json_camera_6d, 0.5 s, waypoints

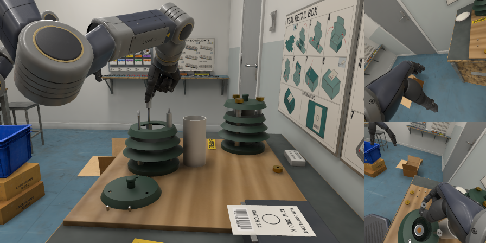R -92 -69 768, -40 87 30, 19 -24 95, 4, tips 15 32 124, 16 57 125, 7 45 63, -10 43 56, -22 42 51. L -383 -166 1073, 0 97 24, -79 15 -60, 96, tips 15 12 123, 21 -106 124, 4 -106 125, -13 -107 122, -28 -104 102. Base. Camera 321, 0 -97 -25
{"right": {"position": [-0.092, -0.069, 0.768], "rotation": [-0.896, -0.438, 0.070, 0.193, -0.241, 0.951], "gripper": 0.004, "thumb": [0.015, 0.032, 0.124], "index": [0.016, 0.057, 0.125], "middle": [0.007, 0.045, 0.063], "ring": [-0.010, 0.043, 0.056], "little": [-0.022, 0.042, 0.051]}, "left": {"position": [-0.383, -0.166, 1.073], "rotation": [0.619, 0.193, -0.762, -0.786, 0.151, -0.600], "gripper": 0.096, "thumb": [0.015, 0.012, 0.123], "index": [0.021, -0.106, 0.124], "middle": [0.004, -0.106, 0.125], "ring": [-0.013, -0.107, 0.122], "little": [-0.028, -0.104, 0.102]}, "base": [0.000, 0.000, 0.000]}

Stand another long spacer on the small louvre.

{"right": {"position": [-0.091, -0.030, 0.778], "rotation": [-0.896, -0.439, 0.070, 0.193, -0.241, 0.951], "gripper": 0.000, "thumb": [0.019, 0.054, 0.116], "index": [0.020, 0.035, 0.116], "middle": [0.007, 0.045, 0.063], "ring": [-0.011, 0.043, 0.056], "little": [-0.022, 0.042, 0.051]}, "left": {"position": [-0.383, -0.166, 1.073], "rotation": [0.619, 0.192, -0.762, -0.786, 0.152, -0.600], "gripper": 0.096, "thumb": [0.015, 0.012, 0.123], "index": [0.021, -0.106, 0.124], "middle": [0.004, -0.106, 0.125], "ring": [-0.013, -0.107, 0.122], "little": [-0.028, -0.104, 0.102]}, "base": [0.000, 0.000, 0.000]}
